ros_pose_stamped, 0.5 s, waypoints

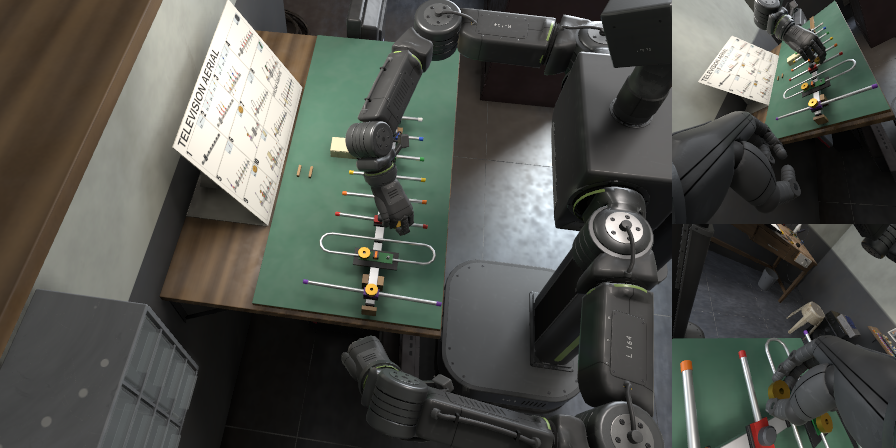R 410 91 88, -1 -1 -100, -63 77 0, 18, tips 12 23 105, 20 53 105, 5 55 106, -8 35 48, -18 35 43. L 423 433 189, 0 0 -100, -51 86 0, 3, tips 15 -28 91, 15 -51 92, 5 -37 62, -9 -34 56, -18 -33 50. Base. Camera 419 700 1122, 10 -49 -87, -99 -16 -2
right_pose: {position: {x: 0.4098, y: 0.0905, z: 0.0878}, orientation: {x: 0.336, y: -0.942, z: 0.001, w: 0.005}}
right_gripper: {position: 0.0178}
right_thumb: {thumb_x: 0.0120, thumb_y: 0.0233, thumb_z: 0.1046}
right_index: {index_x: 0.0200, index_y: 0.0526, index_z: 0.1054}
right_middle: {middle_x: 0.0050, middle_y: 0.0548, middle_z: 0.1056}
right_ring: {ring_x: -0.0085, ring_y: 0.0354, ring_z: 0.0479}
right_little: {little_x: -0.0183, little_y: 0.0348, little_z: 0.0434}
left_pose: {position: {x: 0.4230, y: 0.4334, z: 0.1891}, orientation: {x: 0.262, y: -0.965, z: 0.000, w: 0.001}}
left_gripper: {position: 0.0033}
left_thumb: {thumb_x: 0.0146, thumb_y: -0.0281, thumb_z: 0.0906}
left_index: {index_x: 0.0150, index_y: -0.0514, index_z: 0.0923}
left_middle: {middle_x: 0.0048, middle_y: -0.0366, middle_z: 0.0623}
left_ring: {ring_x: -0.0087, ring_y: -0.0336, ring_z: 0.0556}
left_little: {little_x: -0.0181, little_y: -0.0328, little_z: 0.0498}
base: {forward: 0.0000, left: 0.0000, turn_left: 0.000}

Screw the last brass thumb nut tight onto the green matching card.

right_pose: {position: {x: 0.4206, y: 0.1633, z: 0.0838}, orientation: {x: 0.379, y: -0.925, z: -0.001, w: -0.001}}
right_gripper: {position: 0.0026}
right_thumb: {thumb_x: 0.0131, thumb_y: 0.0344, thumb_z: 0.1015}
right_index: {index_x: 0.0192, index_y: 0.0475, index_z: 0.1034}
right_middle: {middle_x: 0.0050, middle_y: 0.0492, middle_z: 0.1034}
right_ring: {ring_x: -0.0083, ring_y: 0.0363, ring_z: 0.0471}
right_little: {little_x: -0.0178, little_y: 0.0342, little_z: 0.0432}
left_pose: {position: {x: 0.4228, y: 0.4332, z: 0.1890}, orientation: {x: 0.262, y: -0.965, z: 0.001, w: 0.001}}
left_thumb: {thumb_x: 0.0146, thumb_y: -0.0286, thumb_z: 0.0906}
left_index: {index_x: 0.0150, index_y: -0.0511, index_z: 0.0922}
left_middle: {middle_x: 0.0047, middle_y: -0.0360, middle_z: 0.0620}
left_ring: {ring_x: -0.0087, ring_y: -0.0335, ring_z: 0.0555}
left_little: {little_x: -0.0179, little_y: -0.0328, little_z: 0.0499}
base: {forward: 0.0000, left: 0.0001, turn_left: 0.000}
